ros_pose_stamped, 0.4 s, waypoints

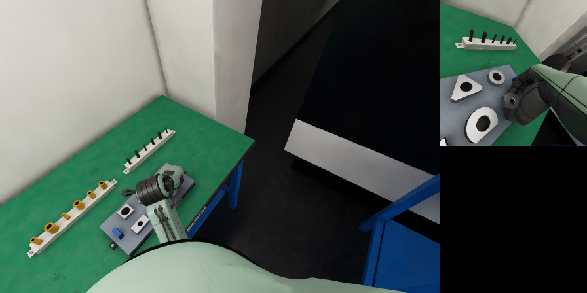R 521 -11 50, 0 2 -100, 87 -49 -1, 41, tips 19 26 148, 31 85 150, 8 86 150, -14 51 68. Base. Camera 100 -31 772, 58 -26 -77, -41 -91 0
pose: {position: {x: 0.5211, y: -0.0113, z: 0.0500}, orientation: {x: -0.862, y: -0.506, z: -0.002, w: 0.009}}
gripper: {position: 0.0406}
thumb: {thumb_x: 0.0194, thumb_y: 0.0258, thumb_z: 0.1483}
index: {index_x: 0.0306, index_y: 0.0853, index_z: 0.1500}
middle: {middle_x: 0.0083, middle_y: 0.0857, middle_z: 0.1495}
ring: {ring_x: -0.0135, ring_y: 0.0514, ring_z: 0.0678}
base: {forward: 0.0000, left: 0.0000, turn_left: 0.000}

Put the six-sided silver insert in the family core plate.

pose: {position: {x: 0.5208, y: -0.0113, z: 0.0504}, orientation: {x: -0.865, y: -0.502, z: -0.003, w: 0.008}}
gripper: {position: 0.0449}
thumb: {thumb_x: 0.0194, thumb_y: 0.0228, thumb_z: 0.1484}
index: {index_x: 0.0307, index_y: 0.0878, index_z: 0.1500}
middle: {middle_x: 0.0084, middle_y: 0.0881, middle_z: 0.1497}
ring: {ring_x: -0.0135, ring_y: 0.0506, ring_z: 0.0682}
base: {forward: 0.0003, left: 0.0000, turn_left: 0.000}
